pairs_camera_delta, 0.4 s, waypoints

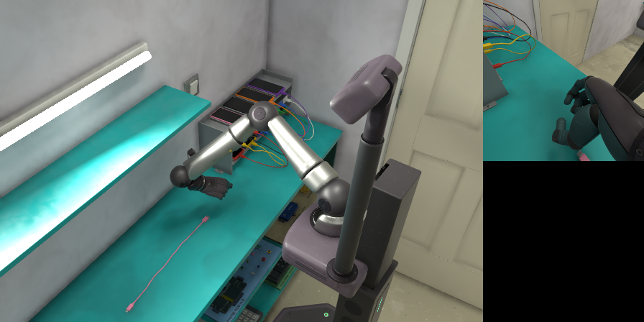R -91 107 1847, 1 32 95, 100 1 -1, 14, tips 17 26 106, 17 67 107, 6 43 74, -10 40 66, -21 39 59. Base. Camera 2165, 1 -77 -64

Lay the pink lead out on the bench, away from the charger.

position x=-63 y=+107 z=-39 rotation rx=+1.4 ry=+14.9 rz=+12.8 grip=+1 thumb thumb_x=+0 thumb_y=+0 thumb_z=+0 index index_x=+0 index_y=+0 index_z=+0 middle middle_x=+0 middle_y=+0 middle_z=+0 ring ring_x=+0 ring_y=+0 ring_z=+0 little little_x=+0 little_y=+0 little_z=+0 | base forward=+0 left=+0 turn_left=+0.0
